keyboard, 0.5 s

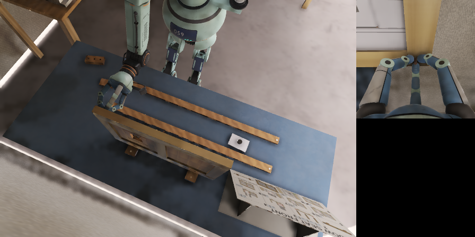R -234 714 332, -38 0 -92, -45 -87 19, 10, tips 0 -13 145, 12 6 146, -11 6 146. Base. Camera 1026, 3 92 38, 100 -3 0

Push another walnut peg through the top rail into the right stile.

> d4 w9 z11 thumb 0 -5 1 index 2 1 0 middle -6 3 0
